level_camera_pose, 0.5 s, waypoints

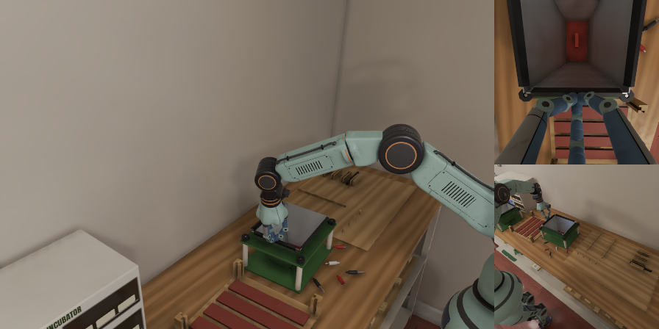R 98 750 1028, 11 98 18, 46 11 -88, 0, tips 0 -5 147, 5 4 147, -6 4 147. Base. Camera 1739, 1 44 90, 100 -2 0
R525687507511598518546511412000t500500500i500500500m500500500 B500500500

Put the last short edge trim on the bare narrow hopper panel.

R524680506511598518546511412008t500514492i483489488m519489487
